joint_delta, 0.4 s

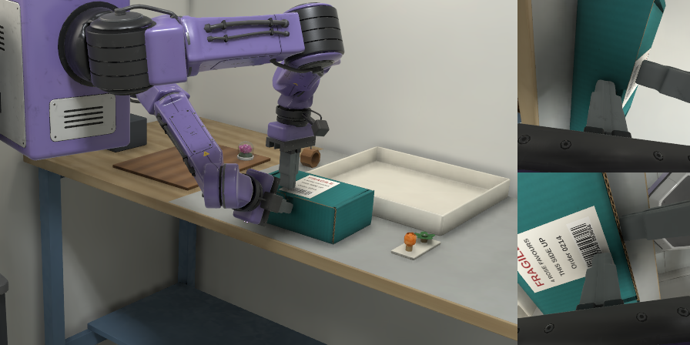R joints 97 21 63 82 -55 -80 -17, 536 -84 90, -3 0 -100, -99 -11 3, 0. L joints 68 -17 62 71 -125 -116 70, 498 -119 55, 88 20 -42, 41 9 91, 0. Torso joints 794. Base. Camera -504 -1250 614, 61 73 -31, 78 -62 5

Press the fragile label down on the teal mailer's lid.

R445422543238564422359500 L494502505500492499496500 B500500500
